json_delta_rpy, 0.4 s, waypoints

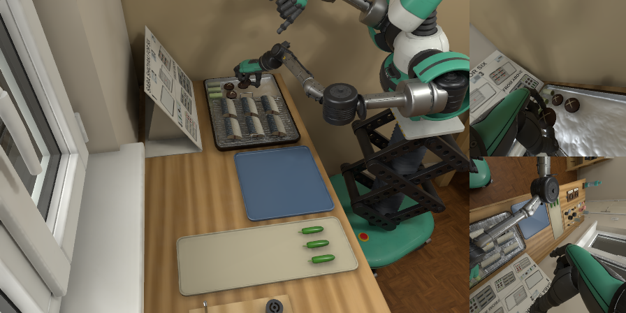R 535 32 420, 70 -22 -69, -16 88 -44, 72, tips 15 -12 123, 15 105 124, 6 43 74, -10 40 66, -21 40 59. L 609 -157 62, 18 -10 -98, -87 45 -20, 23, tips 16 -21 107, 17 -73 108, 6 -44 63, -10 -42 56, -22 -42 51. Base. Camera 669 1104 890, -1 -72 -70, -100 1 0

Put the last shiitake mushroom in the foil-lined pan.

{"right": {"position": {"x": 0.0, "y": 0.8, "z": -0.2}, "rotation": {"roll": -0.1, "pitch": 0.0, "yaw": 0.0}}, "left": {"position": {"x": -0.2, "y": -5.5, "z": -12.4}, "rotation": {"roll": -0.4, "pitch": -0.2, "yaw": -0.6}, "grip": 0.08, "thumb": {"thumb_x": -0.2, "thumb_y": -5.0, "thumb_z": -1.1}, "index": {"index_x": 0.4, "index_y": 5.8, "index_z": -1.7}, "middle": {"middle_x": 0.0, "middle_y": -0.1, "middle_z": 0.0}, "ring": {"ring_x": -0.1, "ring_y": -0.2, "ring_z": -0.3}, "little": {"little_x": 0.6, "little_y": 0.4, "little_z": 0.3}}}
